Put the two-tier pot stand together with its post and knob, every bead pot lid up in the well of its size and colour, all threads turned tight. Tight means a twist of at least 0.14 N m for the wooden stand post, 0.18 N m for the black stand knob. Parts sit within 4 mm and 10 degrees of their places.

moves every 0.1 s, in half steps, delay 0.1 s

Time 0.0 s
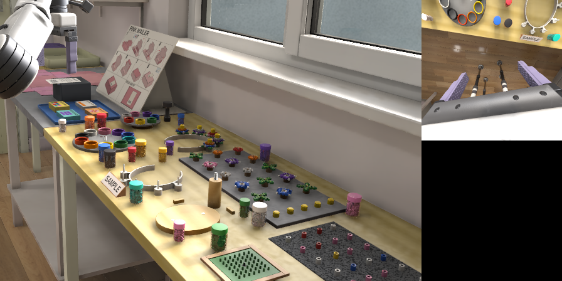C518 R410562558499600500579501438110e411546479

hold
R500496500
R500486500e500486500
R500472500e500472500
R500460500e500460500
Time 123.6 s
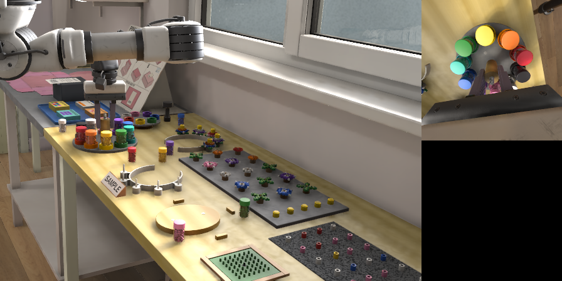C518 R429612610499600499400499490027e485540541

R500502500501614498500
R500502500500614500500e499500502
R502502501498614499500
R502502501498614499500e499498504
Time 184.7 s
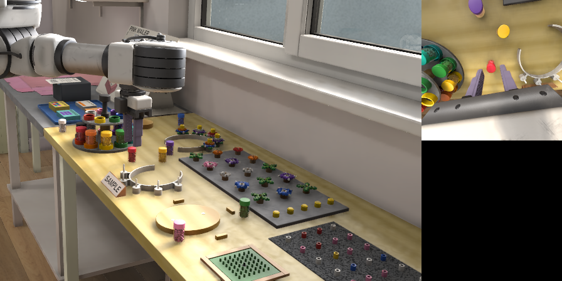C518 R454610573499600500560500420036e478544486

R497520500
R497528500
R497532500
R500526500
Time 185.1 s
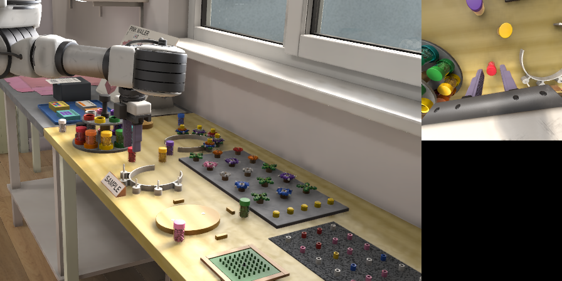C518 R453616573499600500560500420036e478547487

R500518500
hold
hold
hold
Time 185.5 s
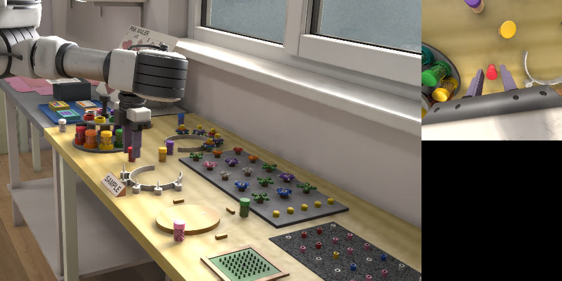C518 R453618573499600500560500420036e478548487

R501500498500500500480
hold
hold
hold
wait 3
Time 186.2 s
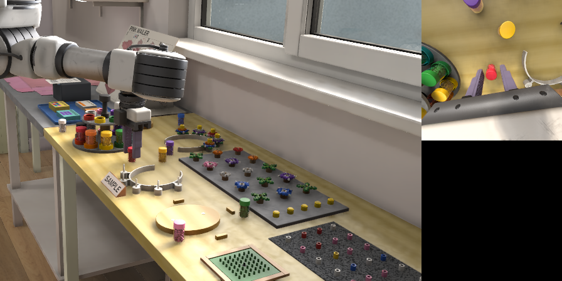C518 R453618573499600500560500420033e478548487

hold
hold
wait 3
R500488503
R499474502
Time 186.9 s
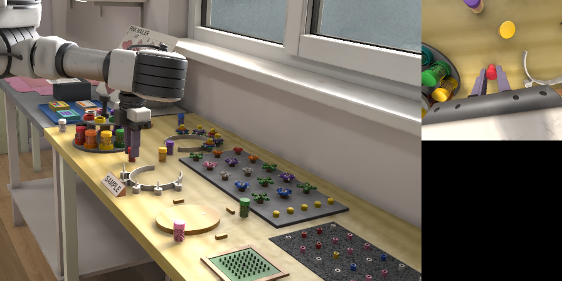C518 R453618573499600500560500420021e478548487

R496454505
R488440511e506464515
R470434527e516458541
R453438542
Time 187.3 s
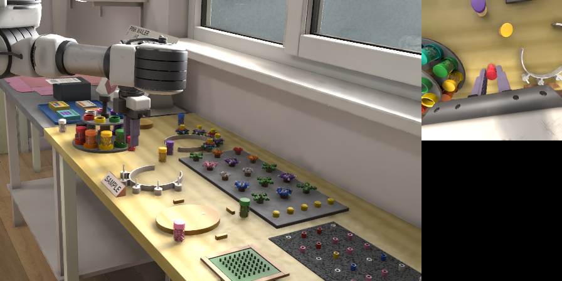C518 R450606576499600500560500420021e480541491

R440446555
R433452561
R427458565
R426462566e512468623
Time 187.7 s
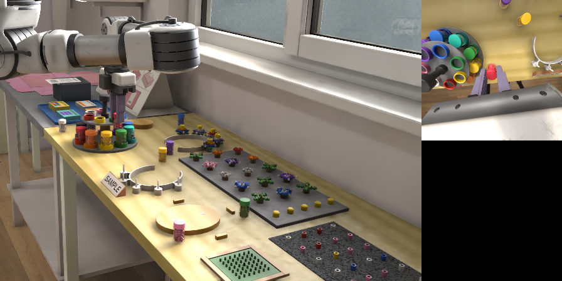C518 R438596586499600499560500420021e485535512

R427464565e503464618
R430470561
R440484555
R454498540
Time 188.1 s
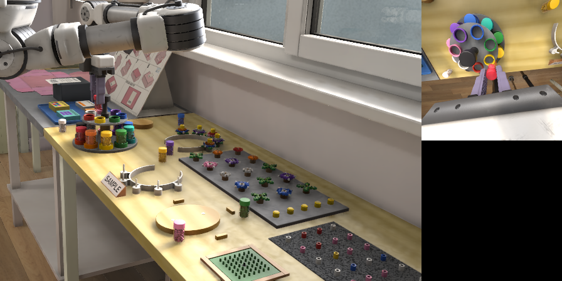C518 R423589600499600499560499420021e485529536

R475514521
R492522507
R500520500
R500514500
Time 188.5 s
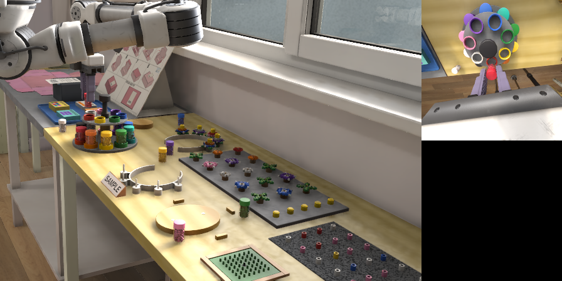C518 R419593604499600499560500420021e484531541

R500508500
R500504500
hold
hold
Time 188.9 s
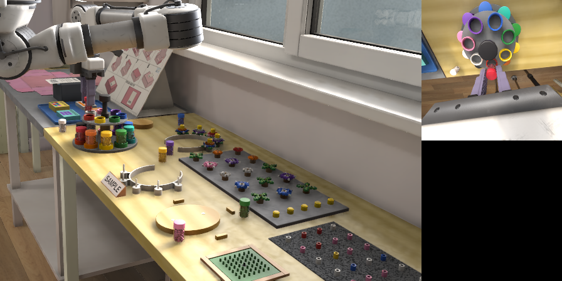C518 R419594604499600499560500420021e484531542

hold
R503508500
R503514500
R503518500
R500518500
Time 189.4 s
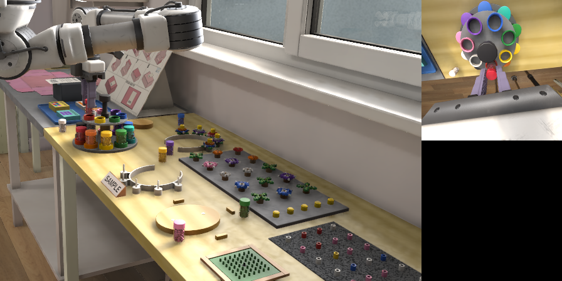C518 R419596604499600499560500420021e484533541

R500518500
R500516500
R500512500
R500508500500500500510
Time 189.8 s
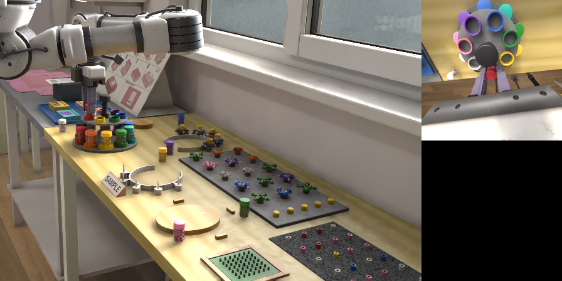C518 R419599604499600499560500420021e485534542

R500504500500500500507
hold
R500502500
hold
